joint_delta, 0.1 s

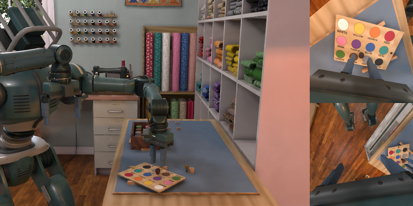R joints 114 24 -86 108 -64 96 -93, 350 -39 267, 0 0 -100, 0 100 0, 110. L joints 88 44 -93 85 -91 85 -49, 525 245 74, 0 0 -100, -100 2 0, 36. Torso joints 321. Base. Camera 1271 -649 560, -63 74 -22, 76 65 1

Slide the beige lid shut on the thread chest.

L481498494496488480499500
